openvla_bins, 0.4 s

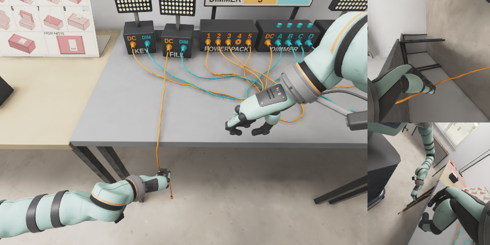R 123 23 353, 0 61 79, -100 -1 1, 9, tips 14 24 90, 15 55 92, 5 36 63. L -74 166 570, 0 -12 99, -100 0 0, 0, tips 10 -38 105, 16 -40 105, 3 -43 106. Base. Head 0 34. Camera 1203, 0 -61 -79

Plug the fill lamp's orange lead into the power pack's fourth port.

128 128 128 128 128 128 28 128 128 128 128 128 128 128 128 128 129 115 104 107 128 128 0 128 128 128 128 128 128 128 128 128 128 128 128 128 128
